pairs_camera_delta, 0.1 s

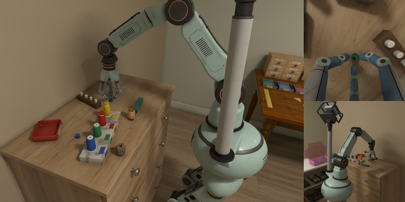R -210 -27 1030, -6 85 52, -93 -24 29, 28, tips 0 -21 146, 19 11 147, -19 11 147. Base. Camera 563, 6 -85 -52

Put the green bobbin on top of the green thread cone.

position x=+0 y=+0 z=+4 rotation rx=+0.2 ry=+0.0 rz=+0.2 thumb thumb_x=+0 thumb_y=+1 thumb_z=+0 index index_x=+0 index_y=+0 index_z=+0 middle middle_x=+0 middle_y=+0 middle_z=+0 | base forward=+0 left=+0 turn_left=+0.0
